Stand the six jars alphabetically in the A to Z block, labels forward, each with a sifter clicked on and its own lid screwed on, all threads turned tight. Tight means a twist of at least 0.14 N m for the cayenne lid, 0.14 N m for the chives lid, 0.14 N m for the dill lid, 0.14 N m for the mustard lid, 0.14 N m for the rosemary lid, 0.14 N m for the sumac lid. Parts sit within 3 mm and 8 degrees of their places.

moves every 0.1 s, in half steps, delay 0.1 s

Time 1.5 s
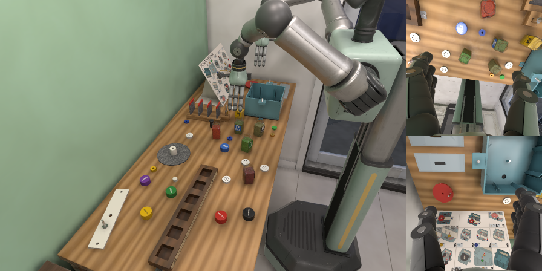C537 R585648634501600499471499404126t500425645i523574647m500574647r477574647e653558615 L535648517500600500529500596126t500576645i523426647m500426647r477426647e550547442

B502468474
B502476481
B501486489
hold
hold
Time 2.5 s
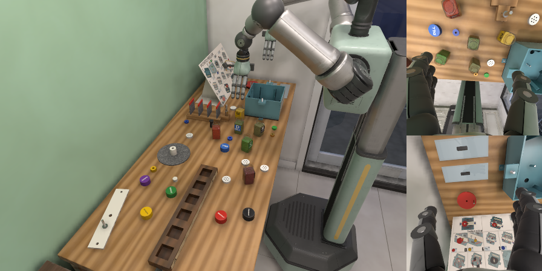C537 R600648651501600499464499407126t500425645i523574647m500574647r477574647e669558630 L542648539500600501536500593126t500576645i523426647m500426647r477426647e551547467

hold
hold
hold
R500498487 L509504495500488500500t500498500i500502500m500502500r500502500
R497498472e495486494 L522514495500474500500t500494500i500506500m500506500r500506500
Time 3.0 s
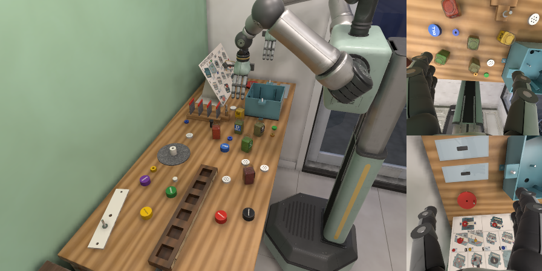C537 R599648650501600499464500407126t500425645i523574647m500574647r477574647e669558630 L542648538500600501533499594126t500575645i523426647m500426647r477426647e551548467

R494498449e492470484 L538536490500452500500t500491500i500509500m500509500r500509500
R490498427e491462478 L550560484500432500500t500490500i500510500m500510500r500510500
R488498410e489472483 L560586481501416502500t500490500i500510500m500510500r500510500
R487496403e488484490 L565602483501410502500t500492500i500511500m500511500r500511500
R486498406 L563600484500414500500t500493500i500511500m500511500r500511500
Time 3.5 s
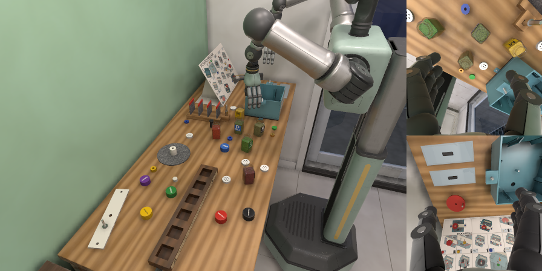C537 R596648631501600500464500407126t500425645i523574647m500574647r477574647e667551626 L555667535499600501469499595104t500562645i523441647m500441647r477441647e543561470

R486500406 L560590485500420500500t500494500i500511500m500511500r500511500
R487500412 L542564490500444500500t500494500i500511500m500511500r500511500
R490498418e474494497 L527540491500464500500t500493500i500511500m500511500r500511500
R494498438499500503500e480500501 L513518494500482500500t500492499i500511500m500511500r500511500
R496498462e487500500 L504504496t500491499i500505500m500505500r500505500
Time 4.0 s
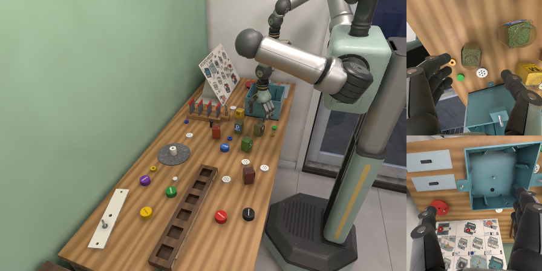C537 R593648609500600500464500407126t500425645i523574647m500574647r477574647e661548624 L565683533500600500429500571079t500554646i523457647m500457647r477457647e539574475

R500498482e488502499 Lt500490500i500505500m500505500r500505500
R502498495500500500500 Lt500490500i500504500m500504500r500504500
Lt500490500
Li500505499m500505499r500505499
R501498497 Lt500500499i500501500m500501500r500501500
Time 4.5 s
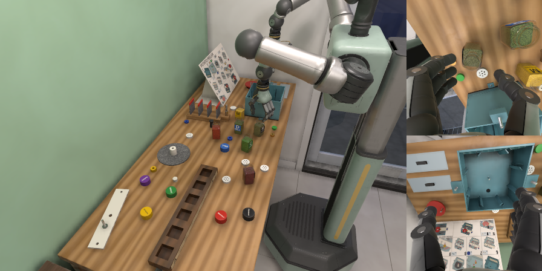C537 R592648607500600500464500407126t500425645i523574647m500574647r477574647e661548624 L565683533500600500429500571060t500541645i523463647m500463647r477463647e539574475

Lt500499500
L503498496t500498500
R502496495 L502496495
hold
hold
hold
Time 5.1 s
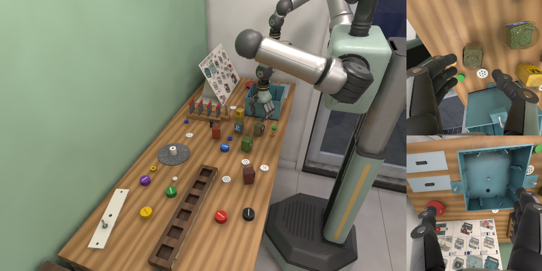C537 R592648607500600500464500407126t500425645i523574647m500574647r477574647e661548624 L565683533500600500429500571058t500539645i523463647m500463647r477463647e539574475

L503510496
L502524495
L500542491e495526507
L499552489e496530511
R501498497 L500544491
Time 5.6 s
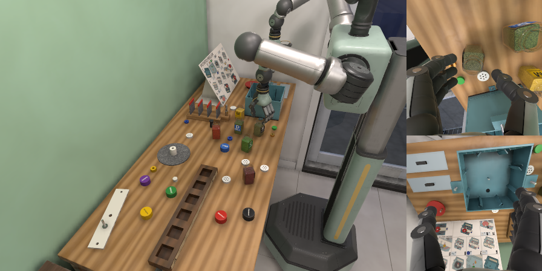C537 R592648607500600500464500407126t500425645i523574647m500574647r477574647e661548624 L565690532500600500429500571058t500539645i523463647m500463647r477463647e538579476

L503530492500502500500
hold
L503504496
hold
hold
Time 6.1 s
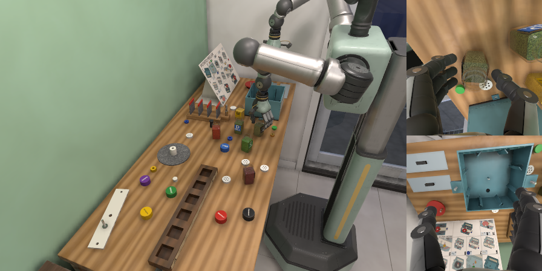C537 R592648607500600500464500407126t500425645i523574647m500574647r477574647e661548624 L565696531500600500430500571058t500539645i523463647m500463647r477463647e538582477

Lt500498500i500502500m500502500r500502500
Lt500495500i500505500m500505500r500505500
Lt500491500
Lt500495500i500505500m500505500r500505500
Lt500495500i500505500m500505500r500505500
Lt500495500i500505500m500505500r500505500
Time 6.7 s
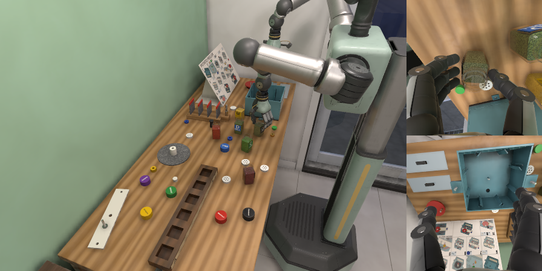C537 R592648607500600500464500407126t500425645i523574647m500574647r477574647e661548624 L565696531500600500430500571046t500533645i523469647m500469647r477469647e538582477

L501498497t500497499i500501499m500501499r500501499
Lt500494498i500502499m500502499r500502499
Lt500491498i500503499m500504499r500503499
Lt500490497i500504499m500506499r500505499
L501494497t500490498i500505499m500507499r500506499
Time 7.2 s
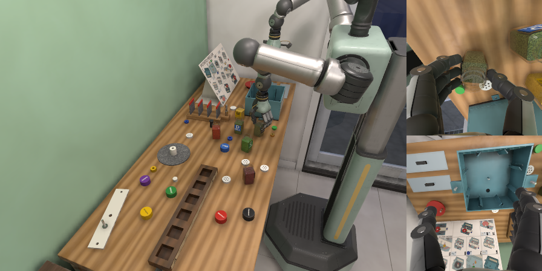C537 R592648607500600500464500407126t500425645i523574647m500574647r477574647e661548624 L565696531500600500430500571041t500529644i523472646m500470646r477471646e538582477

L501482497i500505499m500508499r500507499
L500464496
L494436487t500490498r500506499
L481406476500496500500r500505499
L461394450500492500500
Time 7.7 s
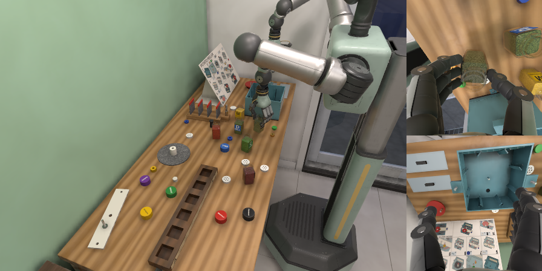C537 R592648607500600500464500407126t500425645i523574647m500574647r477574647e661548624 L563682529500600500429500570041t500529645i523473646m500471647r477472646e538573470

L442394429500492500500e501430392
L433414415500490500500e504446384
L428440411500488500500e506468387
L425468408499488498500e506490392
L425488408499488498500e507504402
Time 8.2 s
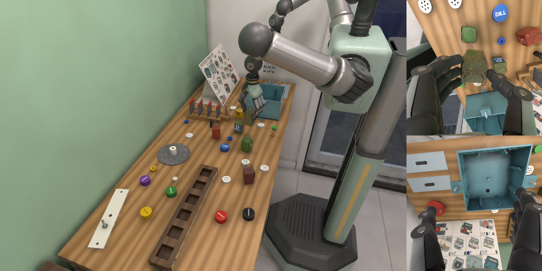C537 R592648607500600500464500407126t500425645i523574647m500574647r477574647e661548624 L547663509500600501423499564040t500529645i523473646m500471647r477472646e538561445

L425498408500488500500e509510411
L425498410498490501500e510512419
L425498408498488501500e514514426
L427498409501488502500e519514430
L427498409501488502500e519514439
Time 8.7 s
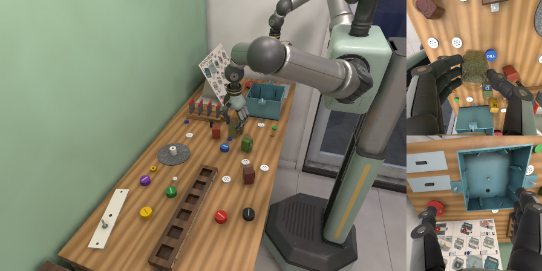C537 R592648607500600500464500407126t500425645i523574647m500574647r477574647e661548624 L525662484501600501416500555040t500529645i523473646m500471647r477472646e541564419

L427498409498488501500
L426498412498488501500
L426504412498490501500
L425524410498490501500
L425546410501488502500
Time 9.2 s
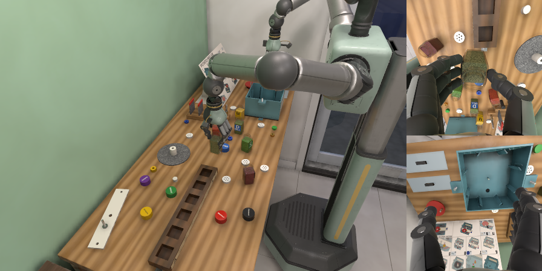C537 R592648607500600500464500407126t500425645i523574647m500574647r477574647e661548624 L502665457501600500411501545040t500529645i523473646m500471647r477472646e546570403

L428570415501488502500
L437584424499490503500e483566493
L454570445498492501500e485560496
L474544466
L489518488499498503500
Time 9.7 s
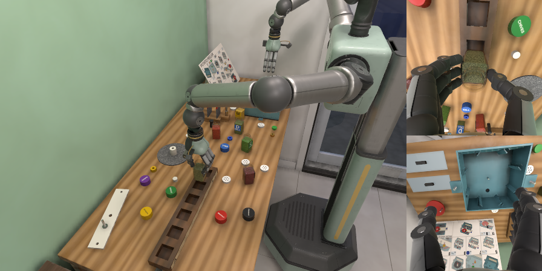C537 R592648607500600500464500407126t500425645i523574647m500574647r477574647e661548624 L487683439501600500407501537040t500529645i523473646m500471647r477472646e543583400

hold
hold
L503496501
hold
hold
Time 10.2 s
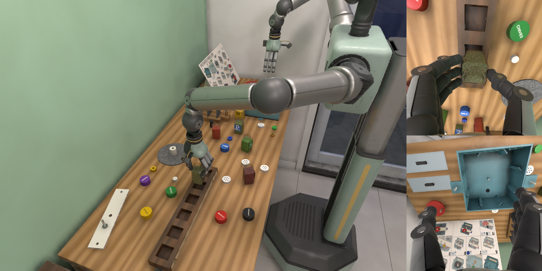C537 R592648607500600500464500407126t500425645i523574647m500574647r477574647e661548624 L486684439500600500407500537040t500529645i523473646m500471647r477472646e543583400

L502498504
hold
L504496503
hold
hold
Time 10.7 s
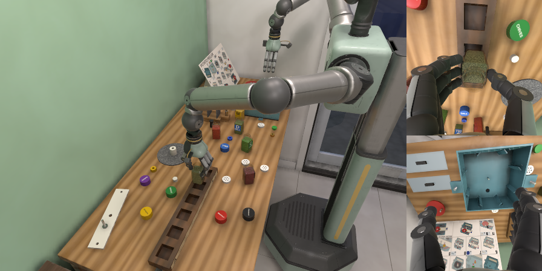C537 R592648607500600500464500407126t500425645i523574647m500574647r477574647e661548624 L486684439500600500407500537040t500529645i523473646m500471647r477472646e543583401

hold
L502500499
L503502496
L504504496e500514496
L504506494e498518496
L503508492500498500500e497516499
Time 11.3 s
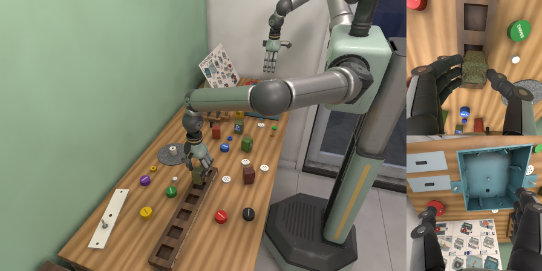C537 R592648607500600500464500407126t500425645i523574647m500574647r477574647e661548624 L487685438500600500407500537040t500529645i523473646m500471647r477472646e543586399

L503506496e498508501
L504504498e497504504
L504504498e497502504
L504506498
L502508499
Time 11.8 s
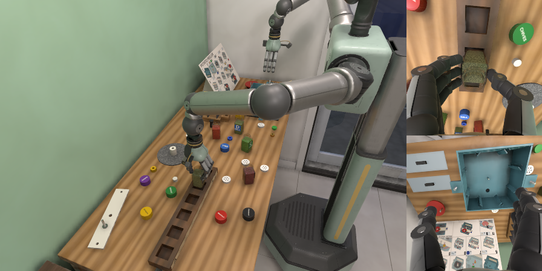C537 R592648607500600500464500407126t500425645i523574647m500574647r477574647e661548624 L487687437500600500407500536040t500529645i523473646m500471647r477472646e543587399

L502508499
L503508501
L503508501
L503506501
L503506501
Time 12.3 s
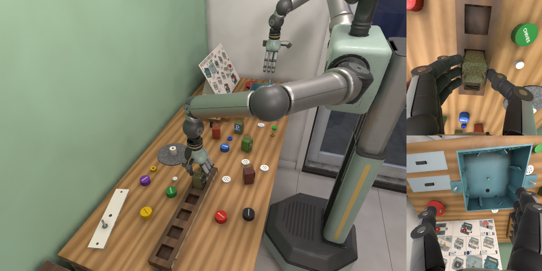C537 R592648607500600500464500407126t500425645i523574647m500574647r477574647e661548624 L487691437500600500407500536040t500529645i523473646m500471647r477472646e543589400

L503508501
L502508499
L502508499
L502508499
L503508501
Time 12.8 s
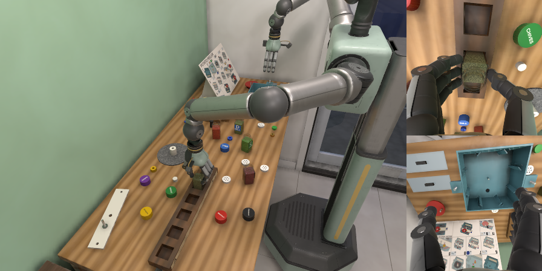C537 R592648607500600500464500407126t500425645i523574647m500574647r477574647e661548624 L487693437500600500407500536040t500529645i523473646m500471647r477472646e542590400

L503496501
hold
L502498499
hold
hold
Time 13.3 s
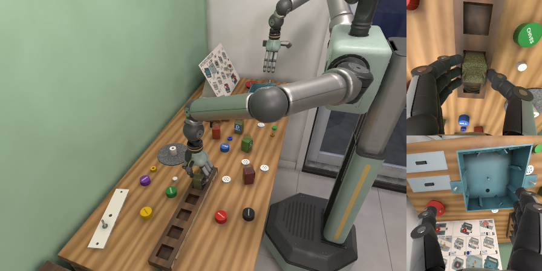C537 R592648607500600500464500407126t500425645i523574647m500574647r477574647e661548624 L487693438500600500407500536040t500529645i523473646m500471647r477472646e542590400

hold
Lt500492498m500506498r500504499
L503500501t500497500i500501500m500502500r500501500
Lt500501500i500499500m500499500r500499500
hold
Lt500501500i500499500m500499500r500499500
L502496499t500501500i500499500m500499500r500499500
L502482499t500503500i500497500m500497500r500497500
L503464501t500507500i500493500m500494500r500494500
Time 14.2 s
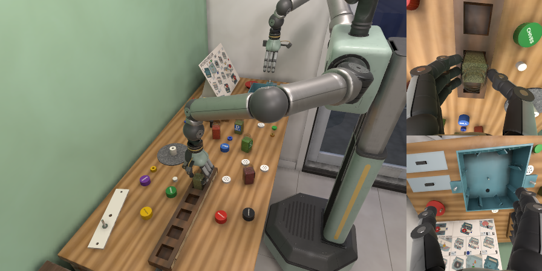C537 R592648607500600500464500407126t500425645i523574647m500574647r477574647e661548624 L487692438500600500407500536045t500532645i523471646m500469647r477470646e542589400

L504438504500498500500t500507500i500492500m500494500r500493500
L510424511500494500500
L522438534500484500500
L535460561500474500500
L545482585500466500500e487486527
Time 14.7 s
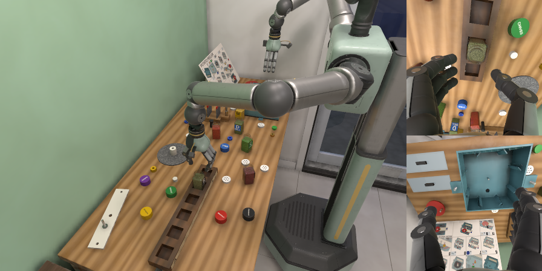C537 R592648607500600500464500407126t500425645i523574647m500574647r477574647e661548624 L491677445500600501403500525057t500538645i523463646m500464647r477463646e544584399

L552494599500458500500
L558498607499456498500i500500501e473488554
L560500606499456498500e472484561
L559498604500454500500e474488564
L560498606500452500500e473494572
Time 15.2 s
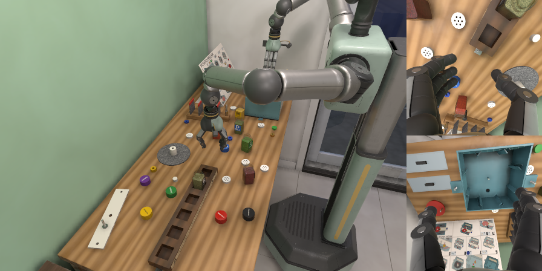C537 R592648607500600500464500407126t500425645i523574647m500574647r477574647e661548624 L506676474500600500401500484057t500538645i523463647m500463647r477463646e538580413

L557498604500454500500e477484579
L558498605502454499500e479488587
L558498605502454499500e481498588
L558498607500454500500e484502593
L558498605500454500500e494488604
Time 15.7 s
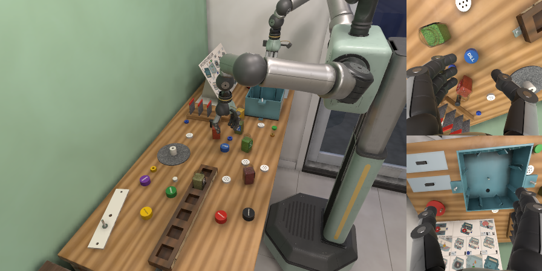C537 R592648607500600500464500407126t500425645i523574647m500574647r477574647e661548624 L522676503500600500417500444057t500538645i523463647m500463647r477463646e533578436

L559500604500454500500e499490601
L557498604501456502500e503506599
L556500602503456501500e507516597
L549506587502460499500
L540514570500468500500e514512576
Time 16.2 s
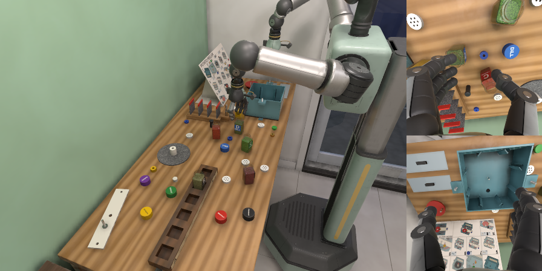C537 R592648607500600500464500407126t500425645i523574647m500574647r477574647e661548624 L535676530500600500444500417057t500538645i523463647m500463647r477463646e533578459

L524524539500482500500e514502554
L513528516503492501500e507506528
L504518503503496501500
hold
hold
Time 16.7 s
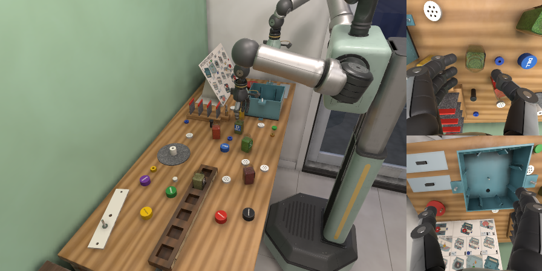C537 R592648607500600500464500407126t500425645i523574647m500574647r477574647e661548624 L540682538500600500455500411057t500538645i523463647m500463647r477463646e536580471

hold
hold
hold
L502498495
L501498493
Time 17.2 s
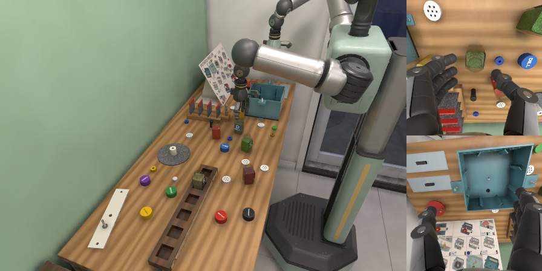C537 R592648607500600500464500407126t500425645i523574647m500574647r477574647e661548624 L540682538500600500455500411057t500538645i523463647m500463647r477463646e536580470

hold
hold
hold
L501510497
L501526497
L501544497
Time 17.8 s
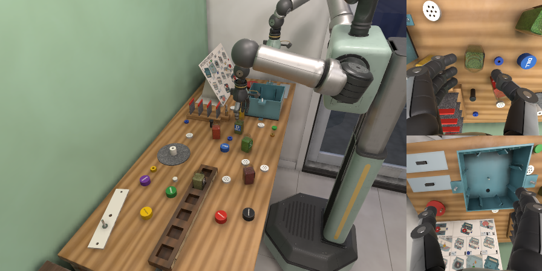C537 R592648607500600500464500407126t500425645i523574647m500574647r477574647e661548624 L540684537500600500455500411057t500538645i523463647m500463647r477463646e535582470

L499556498
L501548497
L501530497
L501514497
hold
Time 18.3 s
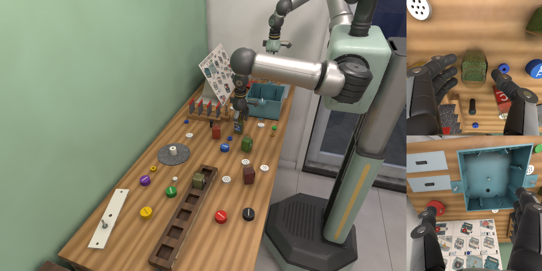C537 R592648607500600500464500407126t500425645i523574647m500574647r477574647e661548624 L539695537500600500455500411057t500538645i523463647m500463647r477463646e535589472

hold
hold
Lt500498500i500502500m500502500r500502500
Lt500495500i500505500m500505500r500505500
Lt500491500r500508500
Lt500495500i500505500m500505500r500505500
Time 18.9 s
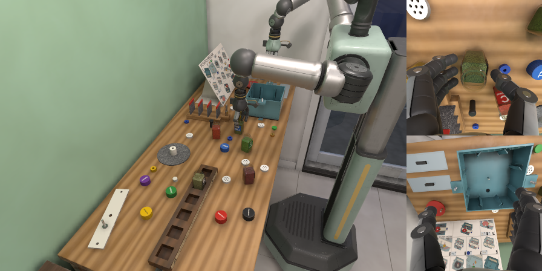C537 R592648607500600500464500407126t500425645i523574647m500574647r477574647e661548624 L540695537500600500455500411051t500535645i523466647m500467647r477467646e535589472

Lt500495500i500506500m500505500r500505500
Lt500495500i500506500m500505500r500504500
Lt500497500i500501500m500501500r500501500
Lt500494498i500502499m500502499r500502499
Lt500490498i500503499m500504499r500504499
Lt500489497i500504499m500506499r500506499
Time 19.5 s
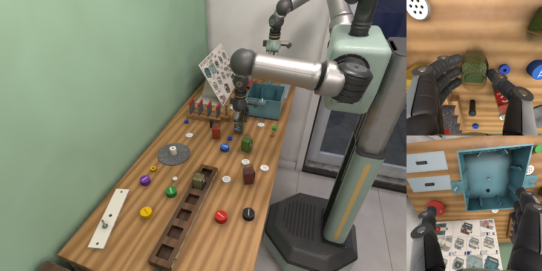C537 R592648607500600500464500407126t500425645i523574647m500574647r477574647e661548624 L540695537500600500455500411042t500530645i523472647m500470647r477471646e535589472

L502496499t500489497i500505499m500507499r500507499
L502482499m500508499
L500462496i500505499r500507499
L494430483500496500500e501454479
L486402467500490500500e502438463
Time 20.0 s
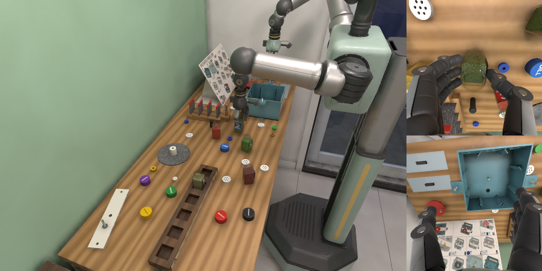C537 R592648607500600500464500407126t500425645i523574647m500574647r477574647e661548624 L539690537500600500455500411040t500529645i523473646m500471647r477471647e535584470

L472388440500480500500e499434431
L460388412500470500500e507418407
L452408396500464500500e511428398
L448434387499462498500e509460393
L448468387499462498500e504492402
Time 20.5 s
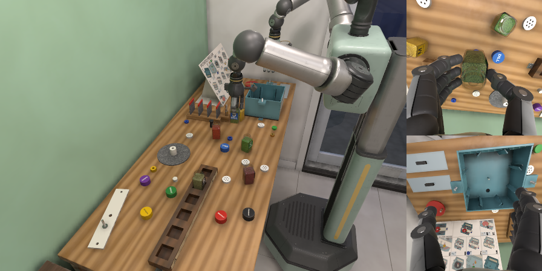C537 R592648607500600500464500407126t500425645i523574647m500574647r477574647e661548624 L530663517500600501478501402040t500529645i523473646m500471647r477472647e536566444

L446488388498460501500e508500409
L446498388498460501500e516492416
L449498389500462500500e520494420
L449496389500462500500e519506423
L450498388498462501500e518516428
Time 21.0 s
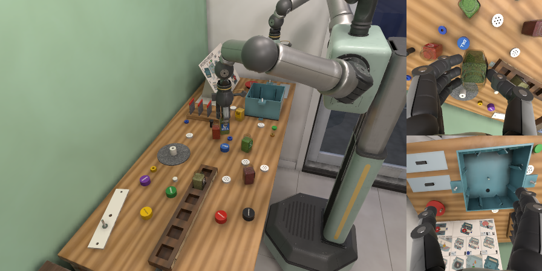C537 R592648607500600500464500407126t500425645i523574647m500574647r477574647e661548624 L516661490500600501512501401040t500529645i523473646m500471647r477472647e539565423

L450498391498462501500e519518435
L447498390498462501500e521516440
L447498390500462500500e520516447
L450496393500462500500e520516454
L450498391498462501500e517516462
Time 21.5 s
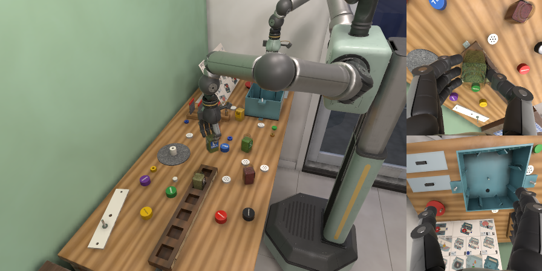C537 R592648607500600500464500407126t500425645i523574647m500574647r477574647e661548624 L499661456501600501550500413040t500529645i523473646m500471647r477472647e547571401

L450498391498462501500e514514470
L448498392498462501500e508514480
L450506391498462501500e503516487
L450530393498462501500e493530495
L450556397498462501500e486540503
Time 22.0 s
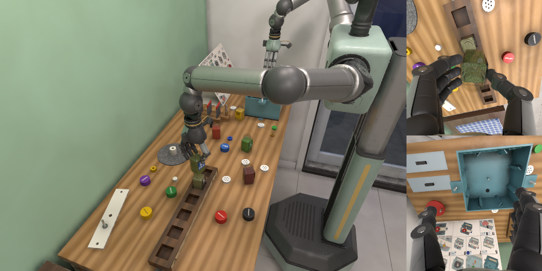C537 R592648607500600500464500407126t500425645i523574647m500574647r477574647e661548624 L485663426501600501578500437040t500529645i523473646m500471647r477472647e549576395

L451582399498464501500e478546513
L454592409499468503500e473560518
L468576431499476503500e474560520
L481548458499484503500e482536518
L493518486e490518512
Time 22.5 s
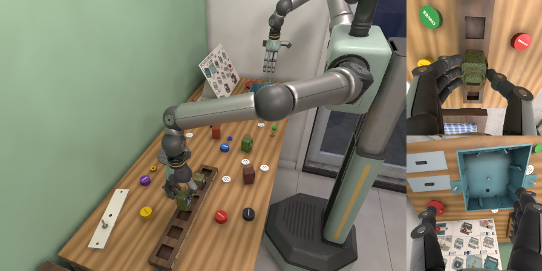C537 R592648607500600500464500407126t500425645i523574647m500574647r477574647e661548624 L473684402501600501593499462040t500529645i523473646m500471647r477472647e543589398

Le495508507
L505496502
hold
L503498501
L504502503
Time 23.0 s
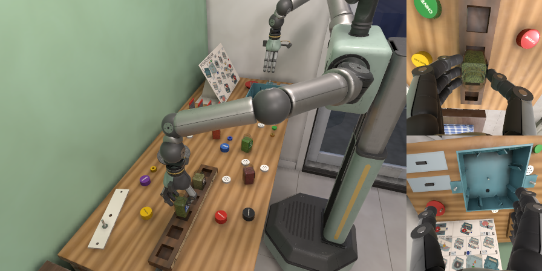C537 R592648607500600500464500407126t500425645i523574647m500574647r477574647e661548624 L472685401500600500593500464040t500529645i523473646m500471647r477472647e543590398

L505506502
L505506502
L505506502500502500500
L505508502
L503508501
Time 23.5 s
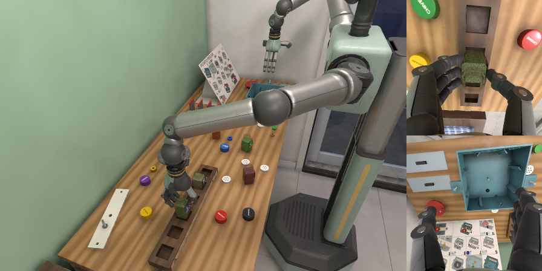C537 R592648607500600500464500407126t500425645i523574647m500574647r477574647e661548624 L473687401500600500593500463040t500529645i523473646m500471647r477472647e543591398

L503508501
L503506501
L503506501
L503506501
L503508501
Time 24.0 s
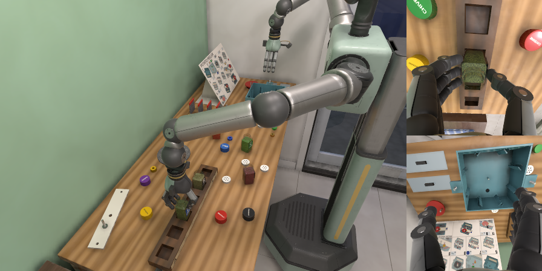C537 R592648607500600500464500407126t500425645i523574647m500574647r477574647e661548624 L473690401500600500593500463040t500529645i523473646m500471647r477472647e543593398

L503508501
L503506501
L503506501
L503508501
L503508501
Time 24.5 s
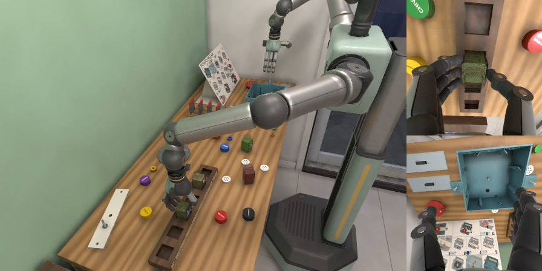C537 R592648607500600500464500407126t500425645i523574647m500574647r477574647e661548624 L473693401500600500593500463040t500529645i523473646m500471647r477472647e542594399

L503496501
hold
hold
hold
hold
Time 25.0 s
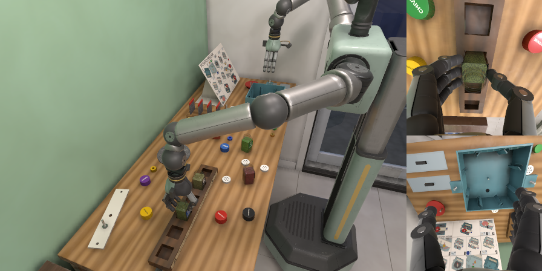C537 R592648607500600500464500407126t500425645i523574647m500574647r477574647e661548624 L473693401500600500593500463040t500529645i523473646m500471647r477472647e542594399

hold
L504500500t500494499i500502500m500504499r500504499
Lt500499500i500501500m500501500r500501500
Lt500501500i500499500m500499500r500499500
hold
